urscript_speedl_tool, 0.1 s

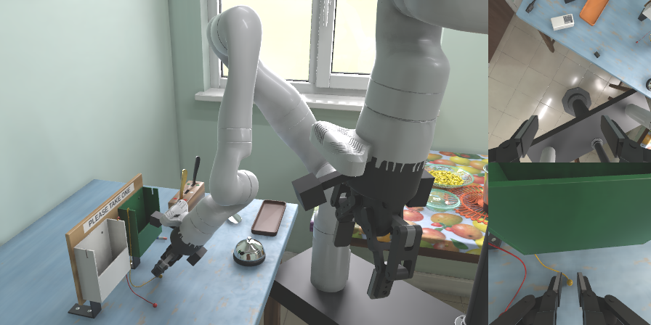R -201 646 890, -58 78 23, 37 0 93, 22. L 132 313 436, -11 99 6, -24 -8 97, 85. Camera 686, 0 39 92, 100 1 0

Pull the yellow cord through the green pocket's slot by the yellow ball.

speedl(in_tool([-0.022, -0.002, 0.025, 0.00, 0.00, 0.00]), a=5) # right
rq_move(188) # right
speedl(in_tool([0.000, 0.000, 0.000, 0.00, 0.00, 0.00]), a=5) # left
rq_move(0) # left
